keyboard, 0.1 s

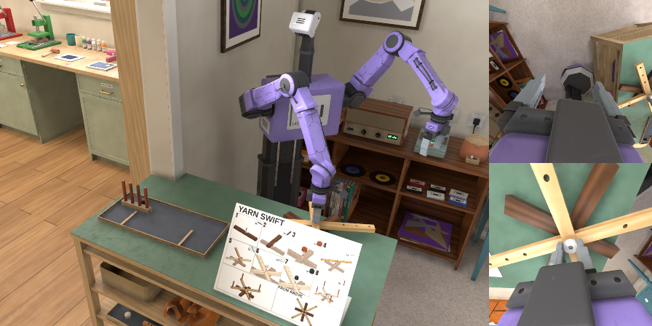R 310 985 1310, 0 100 0, 19 0 98, 25. L 780 773 1504, 0 100 0, -78 0 -63, 94. Base. Camera 1075, 2 50 87, 100 -3 0

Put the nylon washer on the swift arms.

R> f2 x9
